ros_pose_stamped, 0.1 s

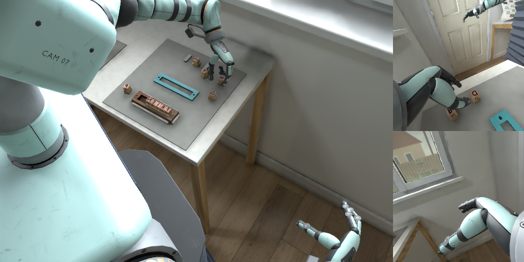R 388 -210 164, 24 87 -43, 97 -24 6, 81, tips 13 -10 103, 18 89 104, 3 90 105. L 477 290 62, -46 -19 -87, -39 92 0, 17, tips 13 -18 105, 13 -60 106, 5 -37 62. Base. Camera 85 -278 832, 26 49 -84, 84 -55 -6
right_pose: {position: {x: 0.3884, y: -0.2101, z: 0.1636}, orientation: {x: -0.654, y: -0.535, z: -0.436, w: 0.311}}
right_gripper: {position: 0.0806}
right_thumb: {thumb_x: 0.0126, thumb_y: -0.0103, thumb_z: 0.1033}
right_index: {index_x: 0.0178, index_y: 0.0890, index_z: 0.1043}
right_middle: {middle_x: 0.0034, middle_y: 0.0896, middle_z: 0.1053}
left_pose: {position: {x: 0.4772, y: 0.2904, z: 0.0624}, orientation: {x: 0.195, y: -0.946, z: 0.051, w: 0.254}}
left_gripper: {position: 0.0174}
left_thumb: {thumb_x: 0.0128, thumb_y: -0.0185, thumb_z: 0.1045}
left_index: {index_x: 0.0129, index_y: -0.0605, index_z: 0.1057}
left_middle: {middle_x: 0.0053, middle_y: -0.0366, middle_z: 0.0623}
base: {forward: 0.0000, left: 0.0000, turn_left: 0.000}

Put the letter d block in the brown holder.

right_pose: {position: {x: 0.3885, y: -0.2097, z: 0.1637}, orientation: {x: -0.654, y: -0.535, z: -0.436, w: 0.310}}
left_pose: {position: {x: 0.4768, y: 0.2901, z: 0.0613}, orientation: {x: 0.196, y: -0.946, z: 0.051, w: 0.254}}
left_gripper: {position: 0.0173}
left_thumb: {thumb_x: 0.0130, thumb_y: -0.0192, thumb_z: 0.1045}
left_index: {index_x: 0.0128, index_y: -0.0604, index_z: 0.1057}
left_middle: {middle_x: 0.0052, middle_y: -0.0368, middle_z: 0.0617}
